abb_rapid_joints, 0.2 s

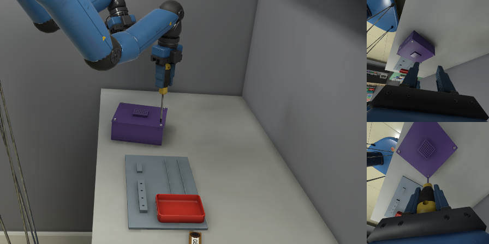R joints -27 35 74 0 -109 99, 570 38 223, 0 0 -100, 95 32 0, 32. L joints 27 32 74 39 -113 -101, 588 329 247, 11 -59 -80, 99 7 9, 44. Torso joints 842. Base. Camera -185 -1236 735, 51 76 -40, 85 -51 11
T_ROB_R: MoveAbsJ [-27.3,35.1,73.5,0.2,-108.6,98.8], vmax, fine, tool0;
T_ROB_R: g_MoveTo 31.5;
T_ROB_L: MoveAbsJ [26.8,32.4,74.4,38.6,-112.9,-101.0], vmax, fine, tool0;
T_ROB_L: g_MoveTo 44.2;
Set_torso [841.8];
Set_base [0.0,0.0,0.0];

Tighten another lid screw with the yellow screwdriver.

T_ROB_R: MoveAbsJ [-27.3,34.7,74.1,0.2,-109.0,69.2], vmax, fine, tool0;
T_ROB_R: g_MoveTo 0.0;
T_ROB_L: MoveAbsJ [26.9,32.4,74.5,38.6,-112.9,-100.9], vmax, fine, tool0;
